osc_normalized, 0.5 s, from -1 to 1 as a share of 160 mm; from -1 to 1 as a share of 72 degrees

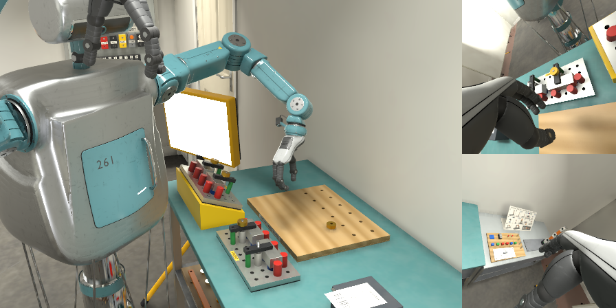R 452 -281 661, 0 0 -100, 100 0 0, 96, tips 15 -12 123, 21 106 124, 4 106 125. L 347 437 180, 15 14 -98, 8 99 15, 38, tips 15 -20 124, 24 -73 126, 6 -73 125. Base. Camera 896 -704 767, -51 78 -37, 84 54 -2

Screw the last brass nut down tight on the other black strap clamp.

[0.000, 0.000, 0.000, 0.000, 0.000, 0.000, -1.00, 0.000, 0.000, 0.000, 0.000, 0.000, 0.000, 0.000, 0.000, 0.000, 0.210, 0.593, -0.067, -0.022, -0.057, 0.391, 0.21, 0.000, 0.000, 0.000, 0.000, 0.000, 0.000, 0.000, 0.000, 0.000, 0.000, 0.000, 0.000]
